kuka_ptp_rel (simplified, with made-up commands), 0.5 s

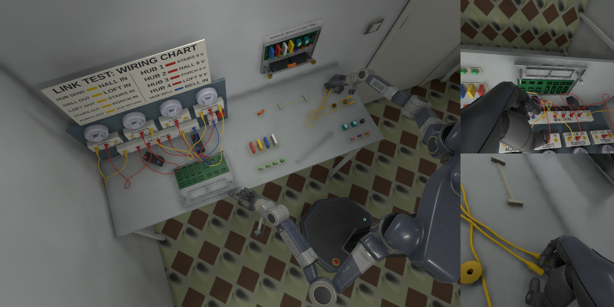R joints 53 59 -74 30 91 -43 -52, 600 -475 4, 1 1 -100, 98 21 1, 10, tips 18 29 107, 18 65 107, 6 43 74, -10 40 66, -22 39 60. L joints 76 71 -94 94 42 -38 -126, 613 412 241, 97 23 0, -6 25 97, 16, tips 15 -25 125, 15 -69 126, 7 -44 74, -10 -40 66, -21 -39 59. Torso joints 692. Base. Camera 411 607 1474, 25 -25 -93, -76 -65 -3

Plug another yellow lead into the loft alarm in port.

R: PTP_REL {A1 2.80, A2 -0.91, A3 -0.91, A4 3.34, A5 -1.51, A6 -0.07, A7 1.18}
R: GRIP(9.4)
L: PTP_REL {A1 0.06, A2 0.02, A3 -0.03, A4 -0.03, A5 0.10, A6 0.09, A7 -0.08}
L: GRIP(16.3)
